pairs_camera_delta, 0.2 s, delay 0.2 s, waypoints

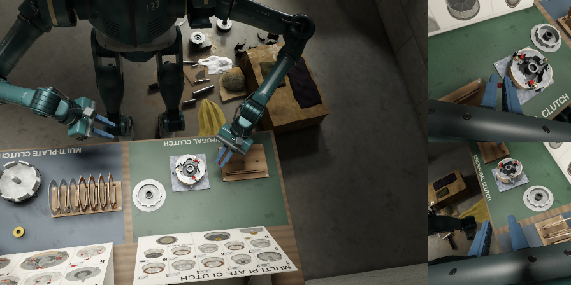R -313 -36 1069, 57 32 76, -1 93 -38, 29. L 22 65 1188, -46 77 44, -83 -55 10, 10. Base. Camera 2036, 13 -37 -92

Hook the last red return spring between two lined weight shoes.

R: position x=+0 y=+0 z=+0 | L: position x=-61 y=-3 z=-11 rotation rx=-2.1 ry=+6.1 rz=+15.3 grip=-10 | base forward=+0 left=+0 turn_left=+0.0
